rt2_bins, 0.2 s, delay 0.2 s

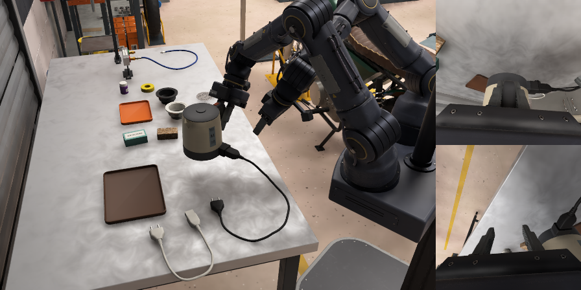R 370 238 978, 46 3 -89, -7 100 -1, 55. L 478 321 977, -4 58 -81, -100 -6 0, 20. Camera -242 1110 1661, 55 -60 -58, -74 -67 -2

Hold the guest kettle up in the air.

0 125 159 130 128 128 126 127 128 128 128 128 128 128 255
